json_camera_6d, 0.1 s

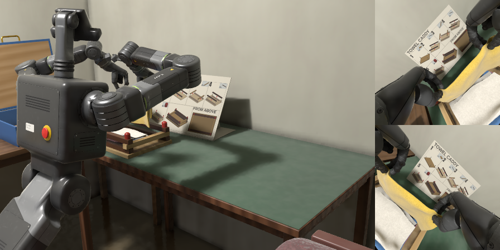R -174 -121 1702, 3 96 28, 56 -25 79, 2, tips 17 42 122, 24 59 125, 7 59 125, -10 43 56, -22 41 51. L -305 -156 1827, 3 96 29, -81 19 -55, 0, tips 16 -41 123, 26 -56 126, 6 -55 125, -10 -43 56, -22 -42 51. Base. Camera 1349, -3 -96 -29
{"right": {"position": [-0.174, -0.121, 1.702], "rotation": [-0.826, -0.138, 0.546, 0.563, -0.246, 0.789], "gripper": 0.002, "thumb": [0.017, 0.042, 0.122], "index": [0.024, 0.059, 0.125], "middle": [0.007, 0.059, 0.125], "ring": [-0.010, 0.043, 0.056], "little": [-0.022, 0.041, 0.051]}, "left": {"position": [-0.305, -0.156, 1.827], "rotation": [0.583, 0.217, -0.783, -0.812, 0.190, -0.552], "gripper": 0.000, "thumb": [0.016, -0.041, 0.123], "index": [0.026, -0.056, 0.126], "middle": [0.006, -0.055, 0.125], "ring": [-0.010, -0.043, 0.056], "little": [-0.022, -0.042, 0.051]}, "base": [0.000, 0.000, 0.000]}

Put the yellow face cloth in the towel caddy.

{"right": {"position": [-0.186, -0.107, 1.726], "rotation": [-0.827, -0.142, 0.545, 0.562, -0.251, 0.788], "gripper": 0.000, "thumb": [0.019, 0.064, 0.112], "index": [0.021, 0.044, 0.119], "middle": [0.006, 0.046, 0.118], "ring": [-0.011, 0.042, 0.056], "little": [-0.021, 0.041, 0.052]}, "left": {"position": [-0.317, -0.142, 1.849], "rotation": [0.584, 0.218, -0.782, -0.811, 0.191, -0.553], "gripper": 0.000, "thumb": [0.019, -0.066, 0.111], "index": [0.021, -0.041, 0.119], "middle": [0.005, -0.043, 0.118], "ring": [-0.010, -0.043, 0.055], "little": [-0.022, -0.042, 0.051]}, "base": [0.000, 0.000, 0.000]}
